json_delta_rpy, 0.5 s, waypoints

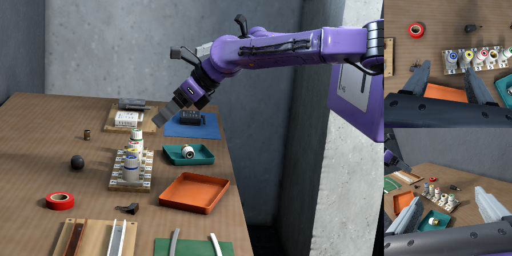R 474 -235 1065, 82 54 -16, 56 -82 13, 94. L 660 167 999, 60 -27 -75, -41 -91 0, 62. Camera 864 1572 1412, -18 -94 -29, -98 17 7

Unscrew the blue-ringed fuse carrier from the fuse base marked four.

{"right": {"position": {"x": 0.0, "y": 0.1, "z": 0.0}, "rotation": {"roll": 0.0, "pitch": 0.0, "yaw": 0.1}}, "left": {"position": {"x": 59.2, "y": -46.6, "z": -62.7}, "rotation": {"roll": 5.3, "pitch": 11.7, "yaw": -8.0}, "grip": 0.63}}
